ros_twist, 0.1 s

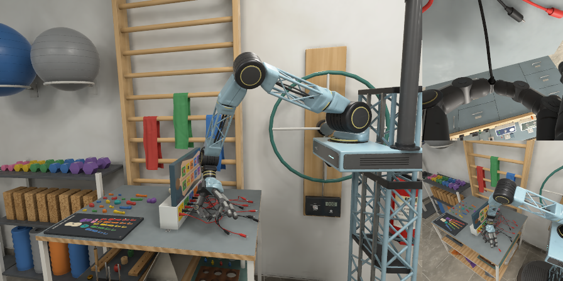R 666 128 894, -6 56 -83, -93 27 25, 4, tips 0 -16 158, 30 103 172, 0 12 161, -30 103 172. Camera 542 1211 1394, 10 -98 -15, -99 -10 -4

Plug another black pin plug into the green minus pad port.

twist: {linear: {x: 0.064, y: -0.141, z: 0.089}, angular: {x: 0.09, y: 0.16, z: -1.23}}
gripper: {position: 0.000}
thumb: {thumb_x: 0.000, thumb_y: 0.000, thumb_z: 0.000}
index: {index_x: 0.000, index_y: 0.000, index_z: 0.000}
middle: {middle_x: 0.000, middle_y: 0.000, middle_z: 0.000}
ring: {ring_x: 0.000, ring_y: 0.000, ring_z: 0.000}
